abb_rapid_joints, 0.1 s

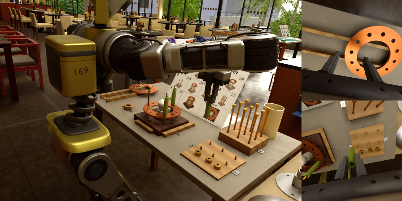R joints 112 58 -110 118 -81 84 -123, 384 -232 972, 0 0 -100, 2 -100 0, 18. L joints 89 63 -109 84 -88 70 -68, 462 400 834, 0 0 -100, 100 3 0, 61. Torso joints 396. Base. Camera -325 -745 1297, 58 72 -38, 79 -61 7
T_ROB_R: MoveAbsJ [111.8,58.0,-109.6,118.3,-80.5,83.8,-123.5], vmax, fine, tool0;
T_ROB_R: g_MoveTo 18.1;
T_ROB_L: MoveAbsJ [88.7,62.7,-108.9,83.8,-88.3,70.3,-67.7], vmax, fine, tool0;
T_ROB_L: g_MoveTo 60.6;
Set_torso [396.3];
Set_base [0.0,0.0,0.0];

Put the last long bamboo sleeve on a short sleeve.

T_ROB_R: MoveAbsJ [114.0,49.7,-107.3,119.3,-75.9,83.5,-114.8], vmax, fine, tool0;
T_ROB_R: g_MoveTo 0.0;
Set_base [0.1,0.0,0.0];
